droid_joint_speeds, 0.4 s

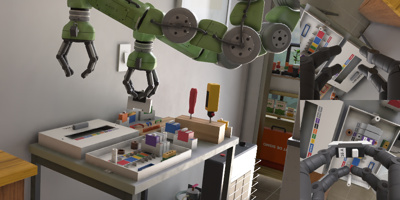R joints -53 24 33 58 101 157 -41, 423 189 1050, 11 -12 -99, -93 -37 -6, 39, tips 19 -27 146, 18 28 146, -18 8 141, -18 -8 141. L joints 26 0 91 24 116 152 -55, 495 403 1128, -1 0 -100, 83 56 -1, 29, tips 18 23 146, 18 -22 146, -18 -22 146, -18 22 146. Torso joints 834. Base. Camera -369 1241 1313, 57 -80 -21, -80 -59 8

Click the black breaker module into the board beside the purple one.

[-0.10, 0.19, -0.73, 0.27, 0.35, -0.20, 1.13, 0.81, 0.000, 0.000, 0.000, 0.000, 0.000, 0.000, 0.000, 0.000, 0.000, 0.000, 0.000, 0.000, 0.00, 0.00, 0.00, 0.00, 0.00, 0.00, 0.00, 0.77, 0.000, 0.000, 0.000, 0.000, 0.000, 0.000, 0.000, 0.000, 0.000, 0.000, 0.000, 0.000, 0.000, 0.000, 0.000, 0.000]
